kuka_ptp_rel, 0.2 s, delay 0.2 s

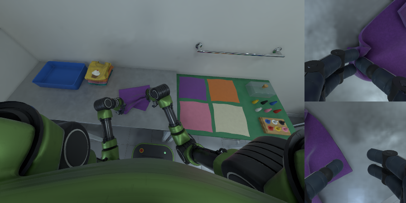R joints -32 5 115 11 -82 165, 454 42 87, 0 0 -100, -65 -76 0, 31, tips 0 -25 146, 12 24 147, -12 24 147. L joints 18 -17 128 29 -83 135, 390 265 34, 0 0 -100, 86 -51 0, 0, tips 0 9 145, 12 -4 147, -12 -4 147. Torso joints 598. Base. Head 5 62. Camera 96 7 784, 47 4 -88, 9 -100 0

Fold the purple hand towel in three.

R: PTP_REL {A1 -1.15, A2 0.24, A3 -1.03, A4 -0.95, A5 0.93, A6 1.26}
R: GRIP(31.8)
L: PTP_REL {A1 0.78, A2 1.05, A3 -0.94, A4 2.75, A5 -3.69, A6 -5.50}
